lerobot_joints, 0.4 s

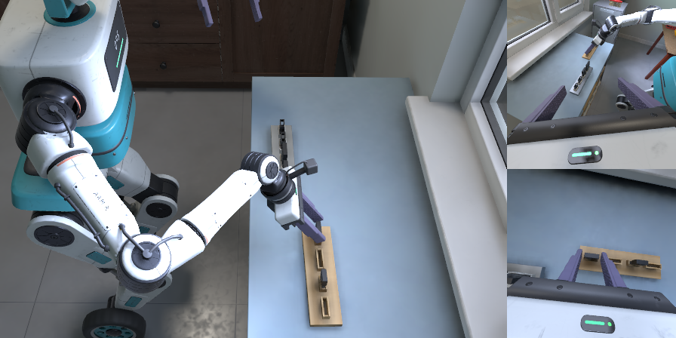R joints 60 51 -73 104 -136 69 57, 579 -254 60, 53 -1 -85, -2 -100 0, 46. L joints 21 66 7 120 -64 82 -19, 394 217 311, 24 -78 -58, -88 -42 20, 128. Torso joints 290. Camera 410 -909 1072, 2 64 -77, 100 -3 0
{"right_j1.pos": 60.4, "right_j2.pos": 50.7, "right_j3.pos": -72.8, "right_j4.pos": 103.5, "right_j5.pos": -135.7, "right_j6.pos": 69.1, "right_j7.pos": 57.0, "right_grip.pos": 36, "left_j1.pos": 21.2, "left_j2.pos": 65.9, "left_j3.pos": 7.3, "left_j4.pos": 120.1, "left_j5.pos": -63.6, "left_j6.pos": 82.0, "left_j7.pos": -18.7, "left_grip.pos": 100, "t1.pos": 289.8}

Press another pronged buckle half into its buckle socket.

{"right_j1.pos": 60.4, "right_j2.pos": 50.8, "right_j3.pos": -72.8, "right_j4.pos": 103.5, "right_j5.pos": -135.5, "right_j6.pos": 68.9, "right_j7.pos": 56.6, "right_grip.pos": 4, "left_j1.pos": 21.2, "left_j2.pos": 65.9, "left_j3.pos": 7.3, "left_j4.pos": 120.1, "left_j5.pos": -63.6, "left_j6.pos": 82.0, "left_j7.pos": -18.7, "left_grip.pos": 100, "t1.pos": 289.8}
